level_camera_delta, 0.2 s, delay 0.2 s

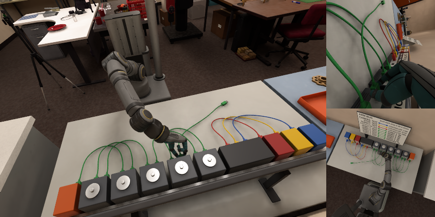R 19 556 269, 15 86 -49, 96 0 29, 3, tips 15 28 104, 14 51 106, 6 38 53. Base. Camera 611, -7 72 69, 100 9 0

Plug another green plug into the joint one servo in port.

R498501486500495501497t502533482i507464478m500500500
